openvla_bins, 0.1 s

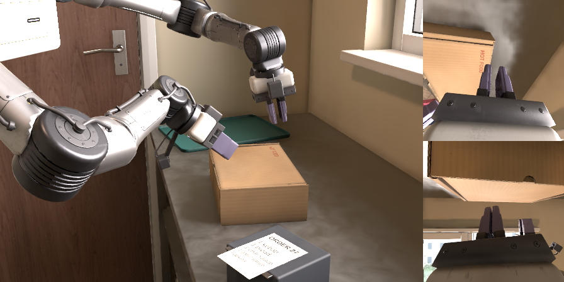R 34 16 1022, 75 56 37, -35 -15 93, 2. L 157 -59 1165, 21 93 31, 97 -23 1, 13. Base. Camera 466, -2 -95 -31

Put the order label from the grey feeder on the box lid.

127 129 117 122 126 116 89 120 124 131 126 124 139 54 128 128 128
